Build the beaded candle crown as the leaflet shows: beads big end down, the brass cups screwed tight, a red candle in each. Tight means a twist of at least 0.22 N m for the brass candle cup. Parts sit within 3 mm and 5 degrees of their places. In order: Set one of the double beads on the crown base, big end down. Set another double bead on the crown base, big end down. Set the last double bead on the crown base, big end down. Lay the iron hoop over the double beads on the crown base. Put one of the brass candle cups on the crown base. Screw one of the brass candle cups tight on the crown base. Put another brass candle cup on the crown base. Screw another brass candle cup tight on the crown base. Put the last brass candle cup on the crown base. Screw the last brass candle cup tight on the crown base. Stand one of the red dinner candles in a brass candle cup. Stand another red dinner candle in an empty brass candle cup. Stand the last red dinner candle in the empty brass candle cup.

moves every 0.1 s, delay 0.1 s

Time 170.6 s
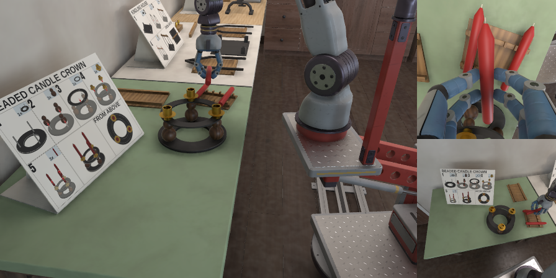C531 R498628589500600492600500496015t518485646i518516646m482516646r482485646e554503550

R494490493500483500500
R489479487500464500500
R485472481500452500500
R484472479500448500500
R483474475500446500500
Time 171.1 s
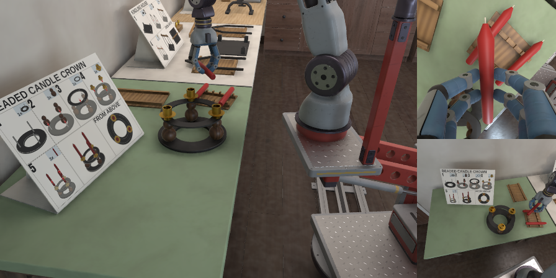C531 R493618582504600493585500553015t518485646i518516646m482516646r482485646e555501544

R483476474500445500500
R483478472500446500500
R484480470500446499500
R485481468500446500500
R485484467499445500500
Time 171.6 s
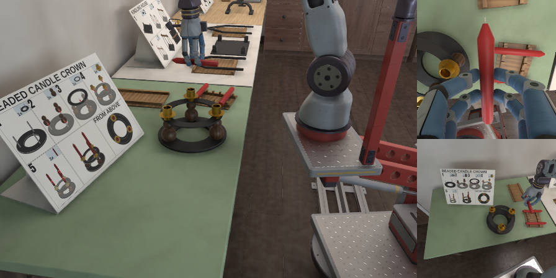C531 R486608570508600499514499599015t518485646i518516646m482516646r482485646e556499537

R486485466499446500500
R486487466500446500500
R487488467498448503500
R488491469494451505500
R491493474488458508500
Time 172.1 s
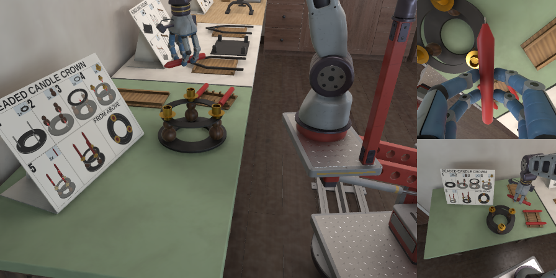C531 R478601551502600502423500564015t518485646i518516646m482516646r482485646e559497529

R493495479482465510500
R494496483477470510500
R493497482473472509500
R492498480466473507500
R490498476460474505500
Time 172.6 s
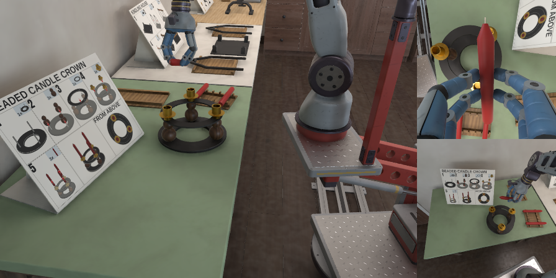C531 R474598539496592461401501513015t518485646i518516646m482516646r482485646e556498534

R488500473455479502500
R488501469452485500500
R488503466448493497500
R488503463448498496500
R489505467460500496500
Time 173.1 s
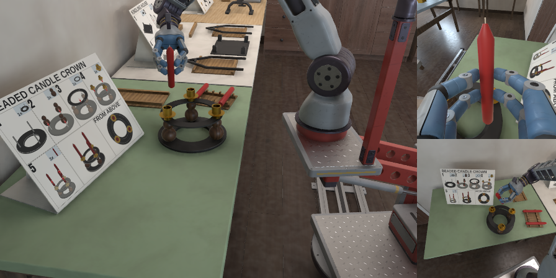C531 R469597523509541409401500490015t518485646i518516646m482516646r482485646e535511547

R492505472475500497500
R496503483488500499500
R498501493495501499500
hold
hold
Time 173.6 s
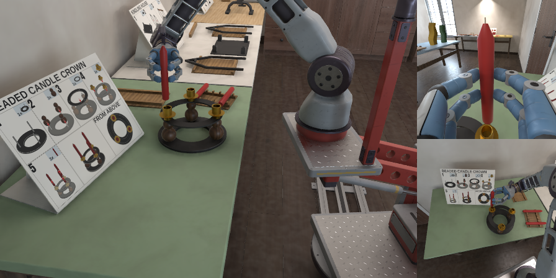C531 R466597513510511401400500490015t518485646i518516646m482516646r482485646e521523550

R500509503499500499500
R501517504498500499500
R500519505
R501514503499500499500
R500511502
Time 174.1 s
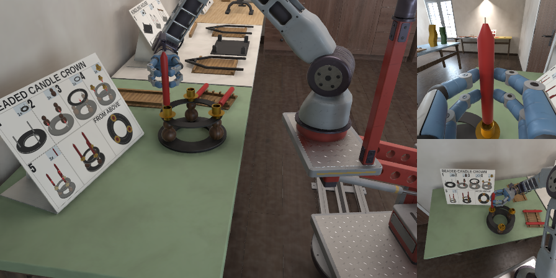C531 R467604515510509401400501490015t518485646i518516646m482516646r482485646e518527553

R500510500
R500510500
R500511500
R501513500
R501513500
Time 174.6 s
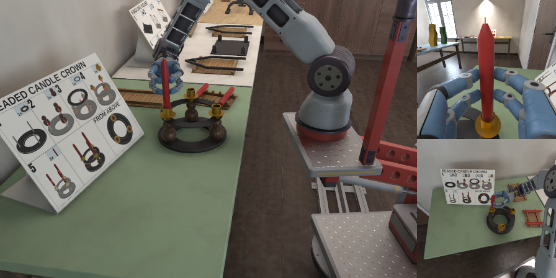C531 R467609515510508401400502490015t518485646i518516646m482516646r482485646e515530554

R500509500
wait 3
Rt500507497i500490496m500490496r500510496
Rt500501500i500499500m500499500r500501500
Rt500499500i500501500m500501500r500499500
hold
Rt500499500i500500499m500500499r500499500
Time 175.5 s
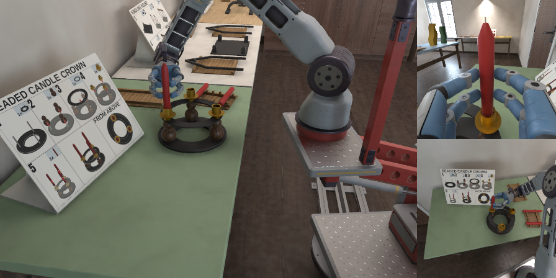C531 R467611515510508401400501490019t518483647i518518647m482518647r482483647e514532554

Ri500501500m500501500
Rt500495500i500505500m500505500r500495500
Rt500491500i500508500m500508500r500491500
Rt500489500i500510500m500510500r500489500
Rt500489500i500511500m500511500r500489500
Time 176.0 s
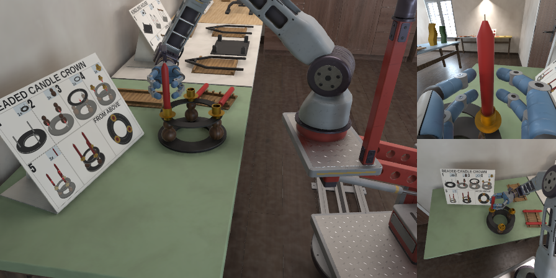C531 R467612515510509401400502490032t518476647i518524646m482524646r482477647e514532554

Rt500492500r500491500
Ri500505500
Rm500502500
hold
R500500501
hold
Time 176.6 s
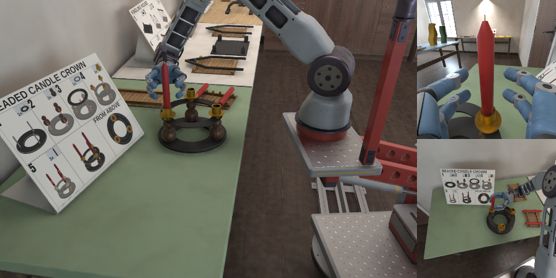C531 R467612515510509401400502490051t518466647i518534646m482533647r482466647e514532554

R499499509
R498498522
R499496535508500501500
R501494543523500503500
R505491543538499504500
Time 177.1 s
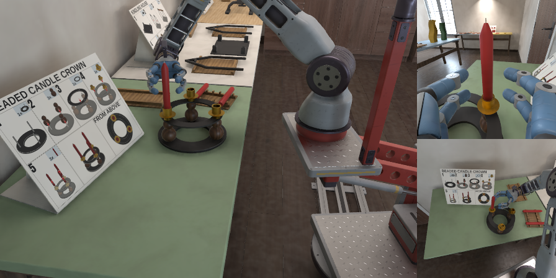C531 R467611527510522403400501490051t518466647i518534646m482534646r482466647e519529558

R507492538547499504500
R510492531552501504500
R511492528553503504500
R512492526551508502500
R513495523547516500500
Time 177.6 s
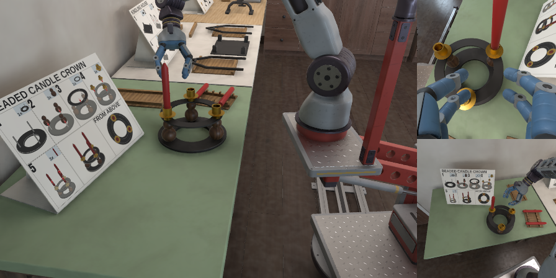C531 R471609546504588452400502496052t518466647i518534646m482534646r482466647e543505542

R512496519541522498500
R511497515534525496500
R510499515525531494500
R513500517518539494500
R516503521510546495500
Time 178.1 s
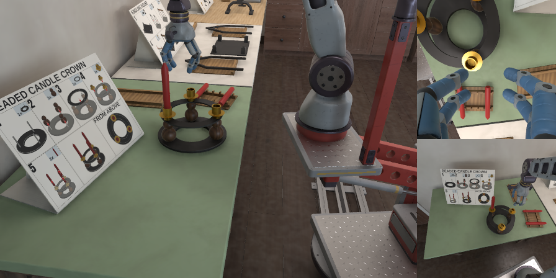C531 R477608557503600503411501546052t518466647i518534646m482534646r482466647e554499532

R519503523505551497500
R521504524502555499500
R522505523501556500500
R523507523500556500500
R523509522500556500500
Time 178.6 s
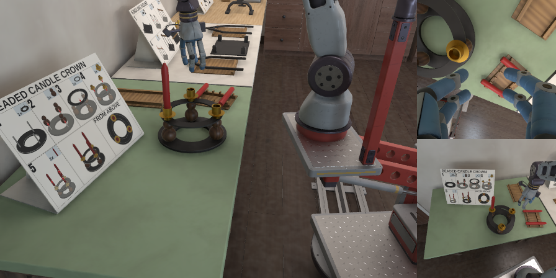C531 R487610567508600502475500597052t518466647i518534646m482534646r482466647e556498535

R523510521500557500500
R523510520501556500500
R524512519501556500500
R524513518501556500500
R524515518500556500500
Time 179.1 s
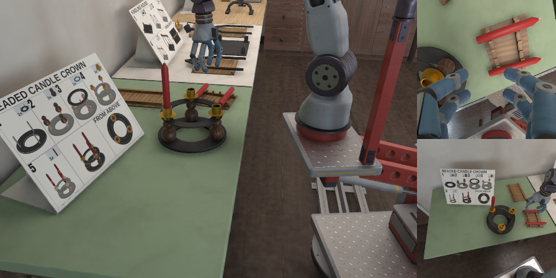C531 R500616578506600494575500566052t518466647i518534646m482534646r482466647e560498540

R524515517500556500500
R525518518500556500500
R527521519501555500500
R527524519501545500500
R523523516501529500500
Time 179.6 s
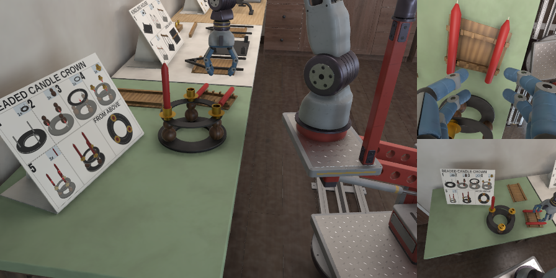C531 R512626588498600492598500479052t518466647i518534646m482534646r482466647e564498546

R515518511500514500500
R507509505500505500500
hold
hold
hold
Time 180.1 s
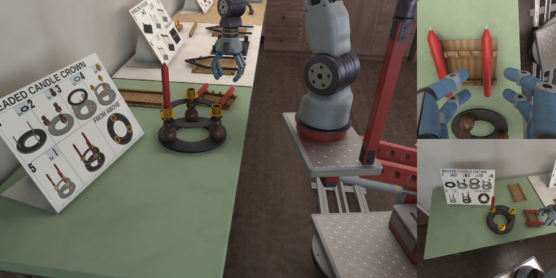C531 R516631590497600492594500466052t518466647i518534646m482534646r482466647e563499549

R500511498t500504500i500497500m500497500r500504500
R500524497t500505500i500495500m500495500r500505500
R499535497500501500500t500505500m500495500r500505500
R500537498t500505500i500495500m500495500r500505500
R500533499t500505500i500495500m500495500r500505500
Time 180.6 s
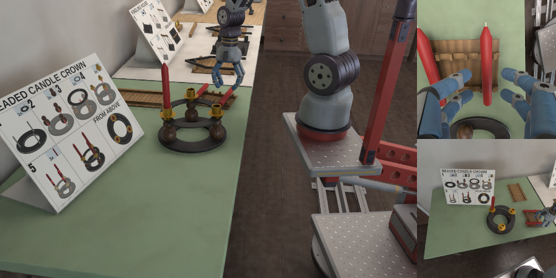C531 R516643589497600492594500466041t518472647i518529647m482528647r482471647e557503555

R500524500t500505500i500495500m500495500r500505500
R500513500t500505500i500495500m500495500r500505500
Rt500505500i500495500m500495500r500505500
Rt500505500i500495500m500495500r500505500
Rt500505500i500495500m500495500r500505500
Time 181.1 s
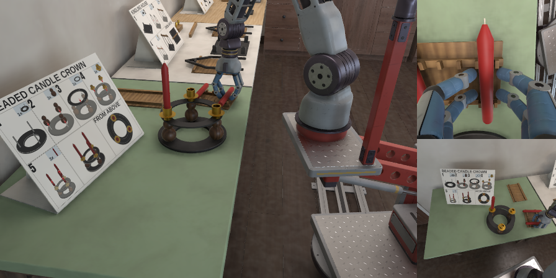C531 R516649589497600492594500466026t518480647i518522646m482522647r482478647e553506559

Rt500505500i500495500m500495500r500505500
Rt500505500i500495500m500495500r500505500
Rt500501500i500498500m500499500r500505500
Rt500503499i500496499m500496499r500503499
Rt500509497i500489496m500488496r500510496
Rt500514494i500481492m500481492r500517492
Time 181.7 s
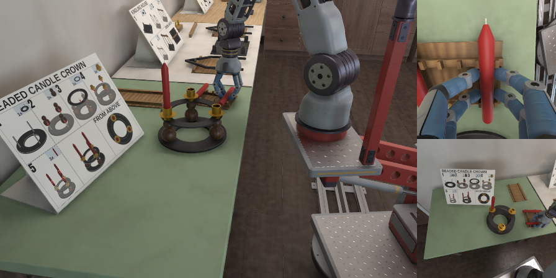C531 R516649589497600492594500466018t518484647i518518647m482518647r482484647e553506559

Rt500515493i500479491m500479491r500520491
R500497500r500519492
R500488500
R499476499500498500500t500513494
R498463495500492500500
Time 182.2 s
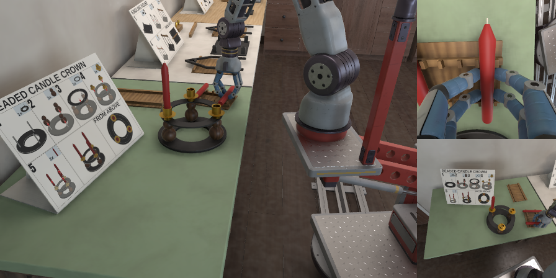C531 R516646589497600492594500466015t518486646i518517646m482517646r482485646e556504556

R497457491500485500500
R495460489500477500500
R495470490500474499500
R496484493500481499500
hold
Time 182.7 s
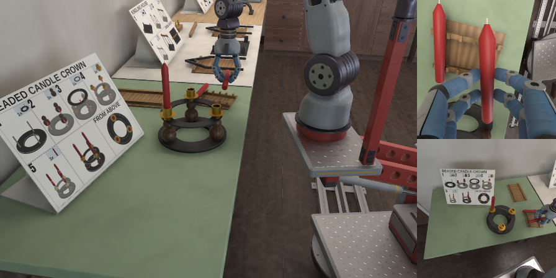C531 R514628585500600492600500498015t518486646i518517646m482517646r482485646e564498545

R500500500
hold
R499497499500496500500
R496488495500482500500
R494479490500466500500
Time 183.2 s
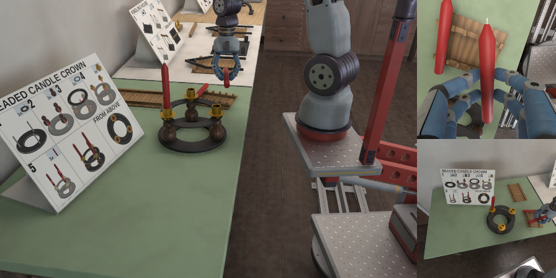C531 R514627584501600492600500505015t518486646i518517646m482517646r482485646e564498544

R492474485500454500500
R491472483499449500500
R490472480499448500500
R491474478500448500500
R491476475500447500500
